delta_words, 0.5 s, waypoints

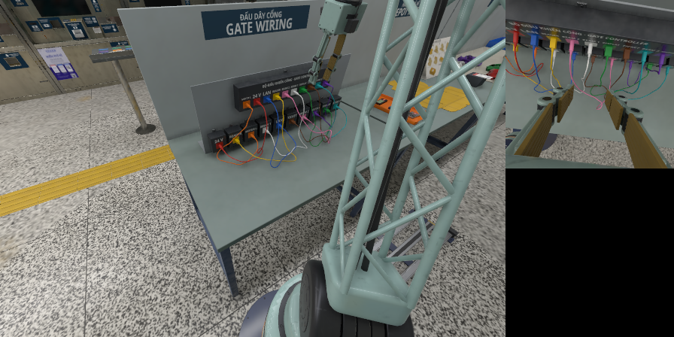R 285 283 841, -7 99 12, 86 0 51, 69. Base. Head -29 44. Camera 630, 0 70 71, 100 0 0

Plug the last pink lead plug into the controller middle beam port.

R right 100 up 50 near 40 tipnear 5 tipright 3 B500500501
